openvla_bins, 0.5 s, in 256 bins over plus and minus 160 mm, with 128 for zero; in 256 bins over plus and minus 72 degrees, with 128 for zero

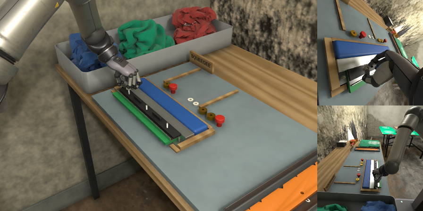R -92 -52 1005, 3 82 57, 92 20 -33, 6, tips 14 25 91, 15 50 92, 5 38 53, -8 35 48. Base. Camera 582, -3 -82 -57

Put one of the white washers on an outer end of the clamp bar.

128 133 130 128 128 128 0 128 128 128 128 128 128 128 128 128 128 128 128 128 128 128
